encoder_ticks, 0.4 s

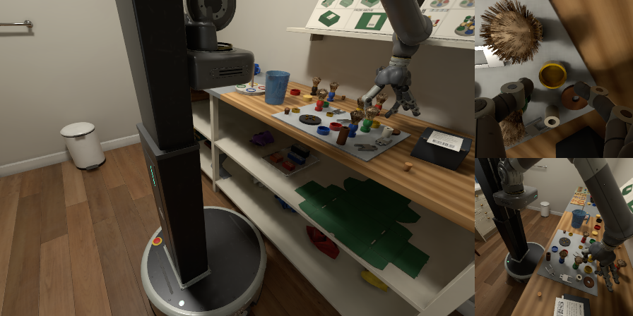R joints 18 57 -3 74 -12 57 -3, 690 -230 919, 0 0 -100, 83 -56 0, 56, tips 0 -41 176, 30 125 157, 0 38 178, -30 125 157. Torso joints 863. Base. Camera -251 -608 1226, 47 69 -55, 84 -55 3
2258,2701,2017,2885,1908,2698,2013,56,0,-41,176,30,125,157,0,38,178,-30,125,157,863,0,0,2048

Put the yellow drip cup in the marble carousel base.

2257,2731,2018,2882,1918,2668,2024,56,0,-41,176,30,125,156,0,39,178,-30,125,156,863,0,0,2048
